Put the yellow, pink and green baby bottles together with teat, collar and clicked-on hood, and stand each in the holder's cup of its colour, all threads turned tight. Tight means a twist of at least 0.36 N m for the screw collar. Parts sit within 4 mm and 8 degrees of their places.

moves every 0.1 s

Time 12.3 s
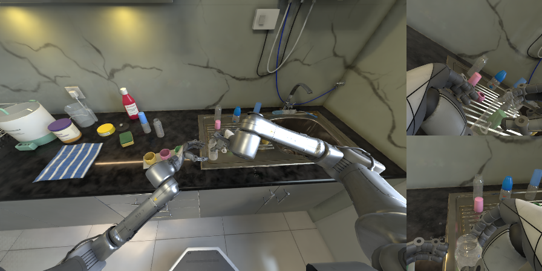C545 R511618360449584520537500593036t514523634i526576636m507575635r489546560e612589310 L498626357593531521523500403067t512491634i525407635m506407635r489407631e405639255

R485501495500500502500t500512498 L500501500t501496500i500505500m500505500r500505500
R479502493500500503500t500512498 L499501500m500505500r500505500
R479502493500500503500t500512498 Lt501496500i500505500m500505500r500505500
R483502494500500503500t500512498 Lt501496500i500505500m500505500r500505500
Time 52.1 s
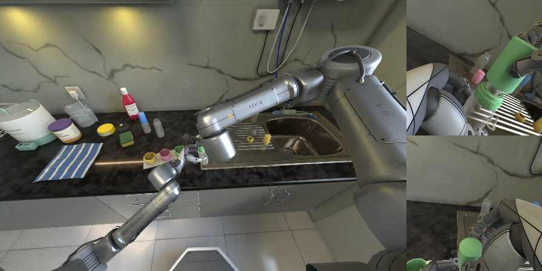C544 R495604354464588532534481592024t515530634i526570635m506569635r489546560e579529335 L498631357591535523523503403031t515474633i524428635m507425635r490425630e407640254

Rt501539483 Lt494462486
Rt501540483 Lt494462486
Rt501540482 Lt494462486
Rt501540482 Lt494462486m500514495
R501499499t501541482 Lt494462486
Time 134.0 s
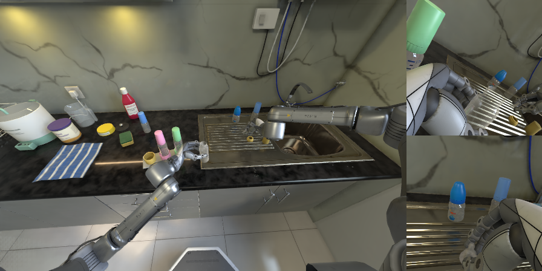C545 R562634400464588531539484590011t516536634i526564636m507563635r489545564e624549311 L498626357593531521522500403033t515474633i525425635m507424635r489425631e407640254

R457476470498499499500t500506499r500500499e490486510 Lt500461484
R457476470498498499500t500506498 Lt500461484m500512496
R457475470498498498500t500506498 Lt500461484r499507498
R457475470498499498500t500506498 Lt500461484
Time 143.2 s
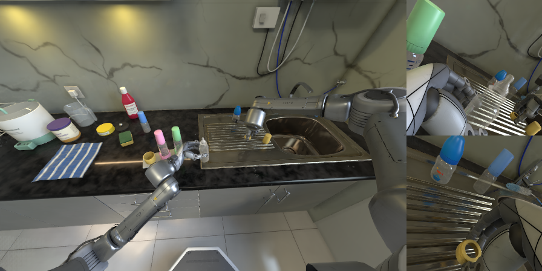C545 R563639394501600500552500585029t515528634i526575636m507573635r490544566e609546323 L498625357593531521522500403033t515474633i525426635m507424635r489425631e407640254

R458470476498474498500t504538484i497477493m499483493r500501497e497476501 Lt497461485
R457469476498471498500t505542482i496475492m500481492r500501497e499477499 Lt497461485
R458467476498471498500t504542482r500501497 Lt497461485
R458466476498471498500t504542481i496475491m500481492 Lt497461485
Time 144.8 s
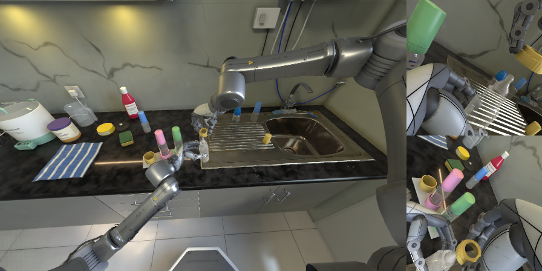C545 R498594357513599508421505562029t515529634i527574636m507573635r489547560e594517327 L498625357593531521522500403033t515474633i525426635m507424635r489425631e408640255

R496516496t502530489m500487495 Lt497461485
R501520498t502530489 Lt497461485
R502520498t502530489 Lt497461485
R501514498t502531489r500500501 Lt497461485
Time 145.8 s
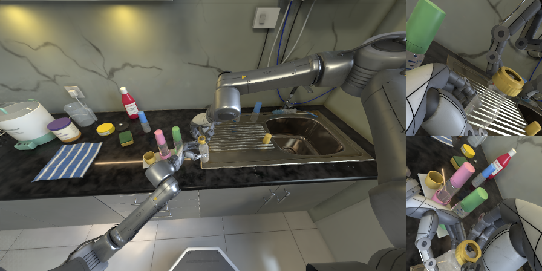C545 R497604357512599508421505561029t515528634i526574636m507573635r489547560e592522329 L498625357593531521522500403033t515474633i525426635m507424635r489425631e407640255

R501499499t502531489 Lt496461485
Rt502531489 Lt496461485
R501500499t502531489 Lt496461485r500507498
Rt502531489 Lt496461485
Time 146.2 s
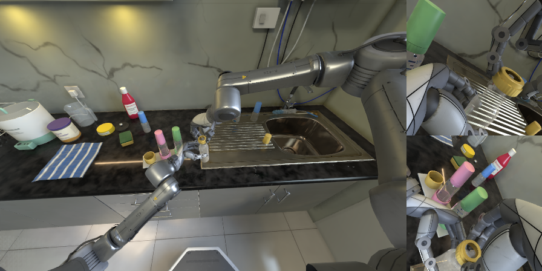C545 R497604357512599508421505561029t515528634i526574636m507573635r489547560e592522329 L498625357593531521522500403033t515474633i525426635m507424635r489425631e407640255

Rt502531489 Lt496461485
Rt502531489 Lt496461485
R501503499501500499500t502531489 Lt496461485
R501508499502500498500t501531489 Lt496461484
R500509499t501531489 Lt496461484
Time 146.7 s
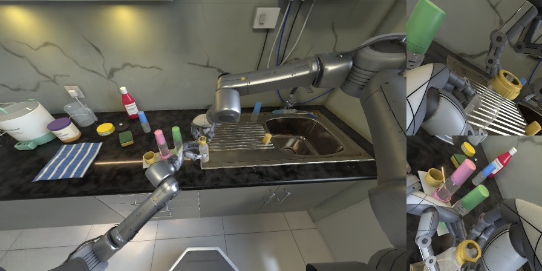C545 R498606357514599509421505561029t515528634i526574636m507573635r489547560e592523330 L498625357593531521522500403033t515474633i525426635m507424635r489425631e407640255

R500507499t501531489 Lt496461485
R501503500t501531489 Lt496461485
R503501502t501530489 Lt496461485
R503501502496500503500t501530489 Lt496461484
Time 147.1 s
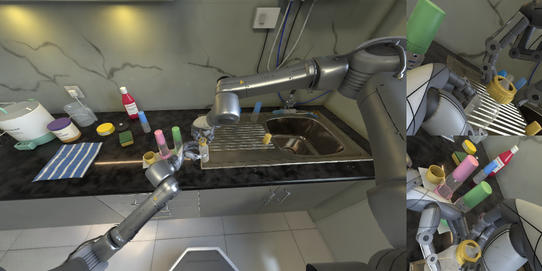C545 R498608357514599510421505561029t515528634i526574636m507573635r489547560e592524330 L498625357593531521522500403033t515474633i525425635m507424635r489425631e407640255

R502503501493501505500t501530489 Lt496461484i497523492
R502505500493501505500t502533489i497480494m499486495 Lt496461484
R501505499495500504500t501532489i497481494m499487495 Lt496461484
R500505499t501531489 Lt496461484
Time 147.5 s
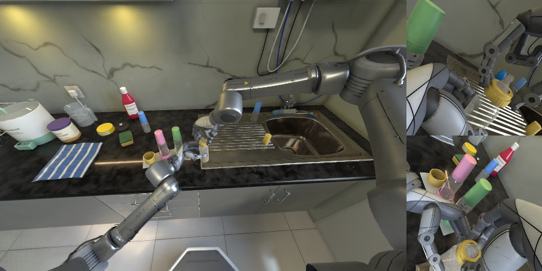C545 R499610358508600501421506561029t515528634i526574636m507572635r489547560e595528329 L498625357593531521522500403034t515474633i525426635m507424635r489426631e407640255

R500504498t502533489i497480494m500486495 Lt496461484
R500502498t501531489i497481494m500487495 Lt496461484
Rt501531489 Lt496461484
Rt502535487i497479493m500485494 Lt496461484
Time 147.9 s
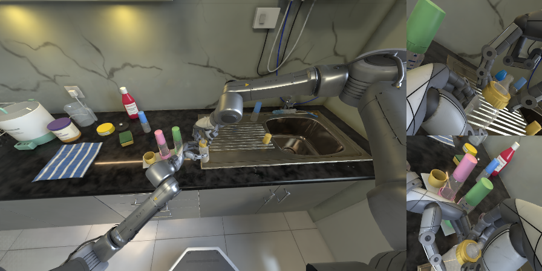C545 R499611358507600500421505561029t515528634i526574636m507573635r489547560e595529329 L498625357593531521522500403034t514475633i525426635m507424635r489426631e407640255

Rt502538484i497477492m500483493 Lt495461484
R500501499500503500500t503542482i497475491m499481492 Lt495460484
R500501498501515499500t503542482 Lt495460484
R501501497501529499500t503542482 Lt495460484
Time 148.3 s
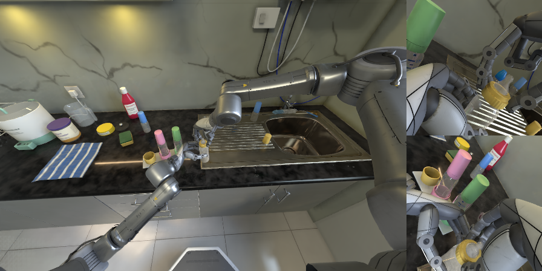C545 R499611357507600499431505572028t515528634i528574635m506572635r489547560e594528330 L498625357593531521522500403034t514475633i525426635m507424635r489426631e407640254

R500500497503542499500t503542482 Lt495460484
R500500497504551498500t503542482 Lt495460484
R499500498504555498500t503542482i495475491e448500516 Lt495460484i498522493r500506499
R499501498504556498500t503542482m500483493 Lt495460484
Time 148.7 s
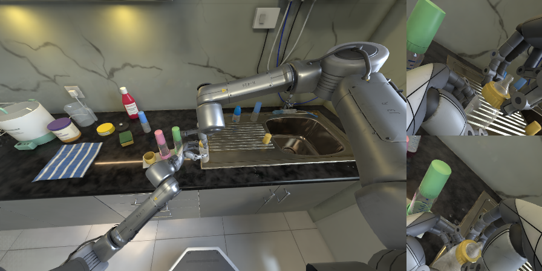C545 R499611357507600498486503599028t515528634i527574635m506571635r489547560e580527335 L498625357593531521522500403034t514475633i525426635m507424635r489426631e407640255

R500501497504556498500t503542482 Lt495460484
R500501497504556497500t503542482e445511509 Lt495461484r500507498
R500501497504556497500t503542482e444498504 Lt495460484
R499501497504556497500t503542482e440481497 Lt495460484
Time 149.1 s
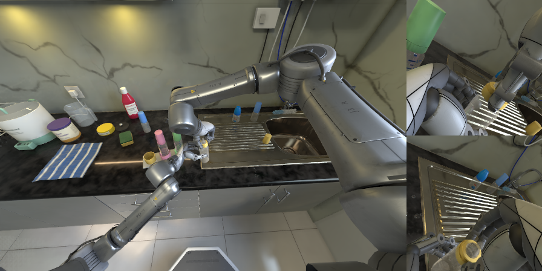C545 R499611356507600497569497572028t515528634i527574635m507572635r489547560e558529338 L498626357593531521522500403034t514475633i525426635m507424635r488426631e408640254

R499501497504556497500t503542482e446481494 Lt495460484
R499500498503556498500t503542482e456490494 Lt495460484
R500500499503556499500t503542482e468500496 Lt495460484
R501501500504556499500t503542482e476507498 Lt494460484
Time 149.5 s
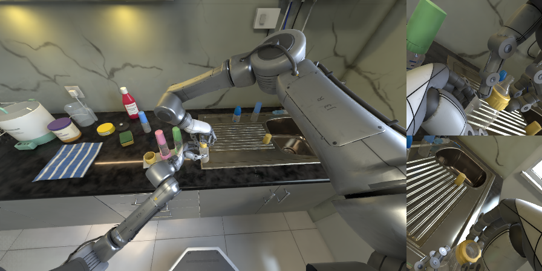C545 R498611356507600496600493500029t515528634i527574635m507572635r489547560e541523336 L498625357593531521522500403034t514475633i525426635m507425635r488426631e408640255

R501501500504556499500t503542482e488514501 Lt494460484
R500501499503555499500t503542482 Lt494460484
R500501499503556499500t503542482 Lt494460484
R501501500503556499500t503542482 Lt494460484
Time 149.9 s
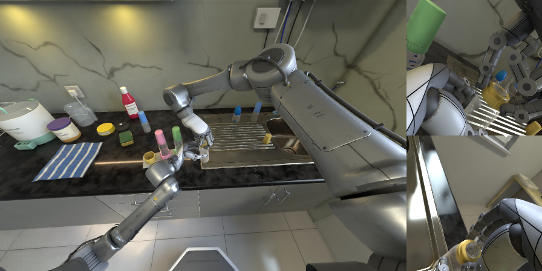C545 R497611356506600497569494428029t515528634i527574635m507572635r489547560e540529337 L498625357593531521522500403034t514475633i525426635m507425635r488426631e408640255

R502501500503556499500t503542482 Lt494460484
R502501500504556500500t503542482 Lt494460484
R502501500504556500500t503542482 Lt494460484
R502501500503554500500t503542482 Lt494460484
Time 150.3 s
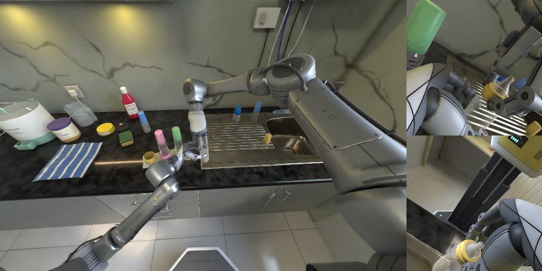C545 R497611357505600498506498400029t515528634i527574635m507572635r489547560e555535339 L498625357593531521522500403034t514475633i525426635m507424635r488426631e408640254

R502501500502548500500t503542482 Lt494460484
R502500500502539500500t503542482 Lt494460484
R501500499501523501500t503542482 Lt494460484
R501500499501509501500t503542482 Lt493460484
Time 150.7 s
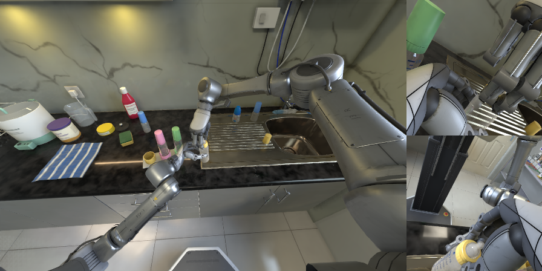C545 R497611357505600498453500411029t515528634i527574635m507572635r489547560e569534338 L498625357593531521522500403033t514475633i525426635m507425635r488426631e407640255

R500501499t503542482 Lt493460484
Rt503542482 Lt493460484
R501501499500500500500t501533488i496481494m500487495 Lt493460484
R501501498500499500500t500512498i499493499m500495499 Lt493460484
R501501498500498500500t500499500i501500500m500501500 Lt493460484
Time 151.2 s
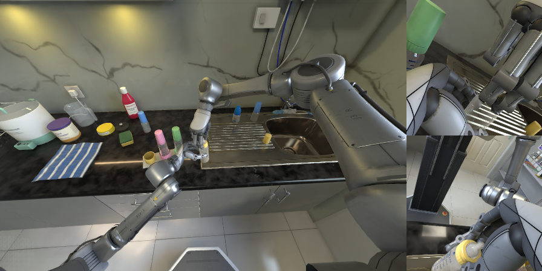C545 R497611357504600498452500412030t515527634i526574635m507572635r489547560e570534338 L498625357593531521522500403034t514475633i525426635m507425635r488426631e408640254

R501500499500497500500i501501500 Lt493460484
R501500499500497500500 Lt493460484
R501501498500497500500t500500499i499501500m500501500 Lt493460484
R501501498500497500500t500498500i499503500m500503500 Lt493460484
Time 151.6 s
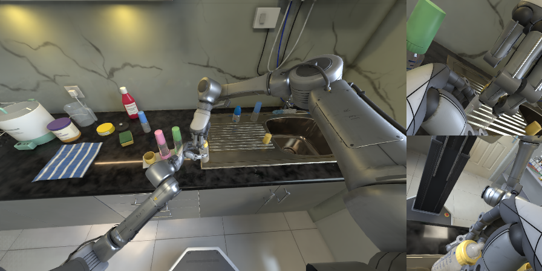C545 R497611357504600498456500410033t514525634i527575636m507573635r489547560e569535338 L498625357593531521522500403034t514475633i525426635m507425635r488426631e408640254

R502500498500496499500t499494500i499507500m500507500r500499503 Lt493460484
R502500497500493499500t499491500i499509500m500512500r500499506 Lt493460484
R501499497500482500500i499508500 Lt493460484
R501499498499469500500t499496500i500504500m500505500r500499506 Lt493460484
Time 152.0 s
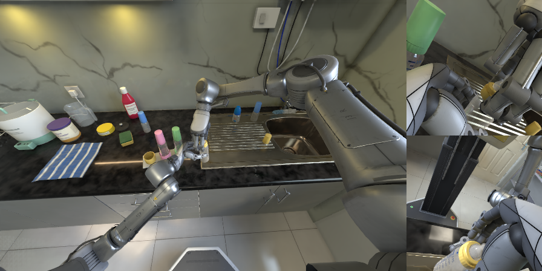C545 R498612357505600498464500407048t513518634i526583636m507583635r489546564e566535338 L498625357593531521522500403033t514475633i525426635m507424635r488426631e407640255

R501499499498456500500i500501500r501499505 Lt493460484
R500499498498448500500r501498504 Lt493460484
R500499498498444500500r500499503e455493498 Lt493460484
R501498498498443500500 Lt493460484
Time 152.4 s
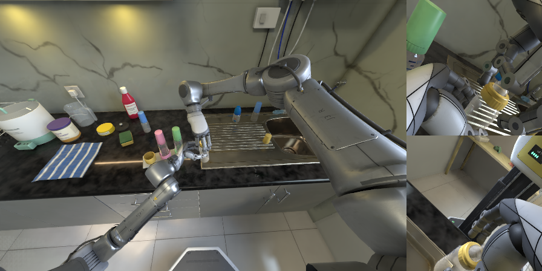C545 R498612356504600499528498404053t513516634i526585636m507585635r489544570e550534338 L498625357593531521522500403033t514475633i525426635m507424635r488426631e408640254

R501498498498443500500r500500501 Lt493460484
R501499499498444499500 Lt493460484
R501499500498444499500 Lt493460484
R501499500497443500500e489474493 Lt493460484
